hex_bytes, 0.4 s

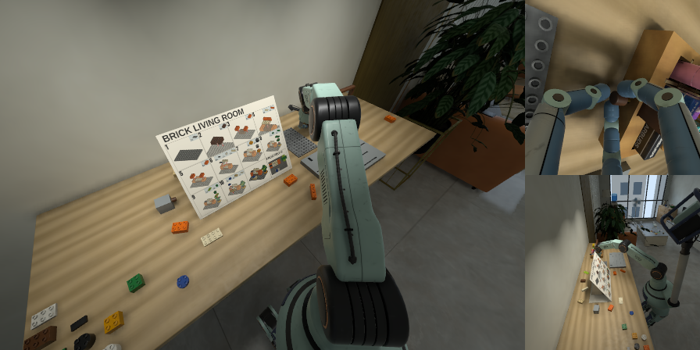R 238 558 840, 21 86 46, 82 -41 40, 12, tips 0 -12 145, 14 7 145, -14 6 145. Base. Head -36 49. Camera 1529, 0 75 66, 100 0 0

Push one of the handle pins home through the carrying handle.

800800800800800800D7C80079C81885982D81979D83A818800800800800800
